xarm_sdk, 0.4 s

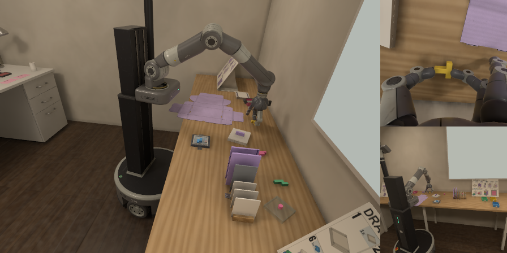R 692 93 29, 0 0 -100, -22 97 0, 33, tips 0 -31 158, 30 109 169, 0 25 160, -30 108 169. Base. Camera 596 -1126 655, -22 83 -52, 95 30 6
arm.set_servo_cartesian([692.4, 92.7, 29.1, -179.9, 0.0, -167.0])
arm.set_gripper_position(183)
arm.move_thumb(0.0, -30.6, 158.3)
arm.move_index(30.3, 108.7, 169.1)
arm.move_middle(0.0, 25.4, 160.3)
arm.move_ring(-30.3, 108.5, 169.2)
base.move(0.0, 0.0, 0.0)

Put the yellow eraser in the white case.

arm.set_servo_cartesian([661.2, 54.2, 78.7, -179.9, -0.2, -189.8])
arm.set_gripper_position(100)
arm.move_thumb(0.0, -27.7, 157.2)
arm.move_index(30.3, 108.3, 169.4)
arm.move_middle(0.0, 21.6, 158.9)
arm.move_ring(-30.3, 109.0, 168.5)
